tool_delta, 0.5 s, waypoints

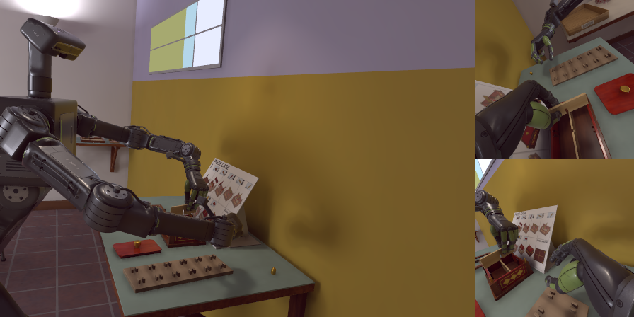R -24 411 1114, -38 60 71, 68 -34 65, 30, tips 15 25 124, 24 70 126, 6 70 126, -10 40 66, -22 39 60. L -146 404 1309, -16 98 -13, -62 0 78, 1, tips 15 -39 123, 21 -55 126, 5 -56 124, -10 -41 66, -22 -39 60. Base. Camera 535, 1 15 99, 100 -10 0

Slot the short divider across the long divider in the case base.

R500500500500500500501t500500500i500500500m500500500r500500499l500500500 L478528523494501530499t500491497i500504499m500503499r500500500l500500500 B500500500
